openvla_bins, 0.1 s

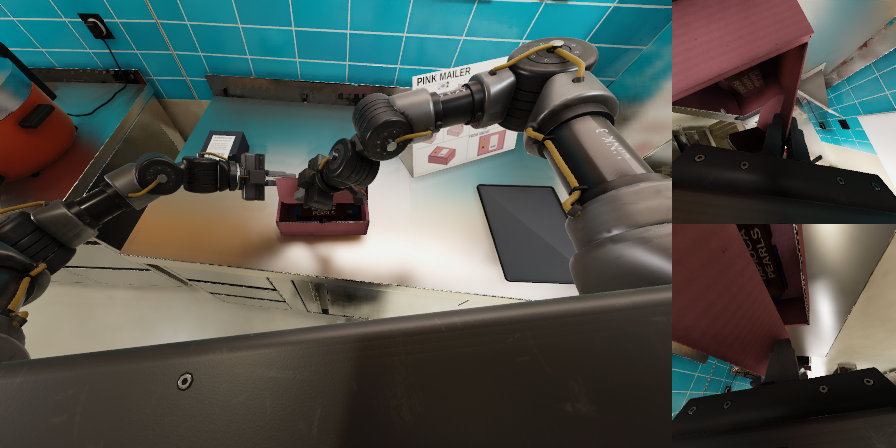R -89 -69 607, -57 19 80, -8 96 -28, 0. L -120 -118 653, 87 -4 49, 4 -99 -14, 8. Base. Camera 653, 0 -50 -86

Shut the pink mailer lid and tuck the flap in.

128 133 132 128 128 128 0 128 132 130 140 127 128 0 128 128 128
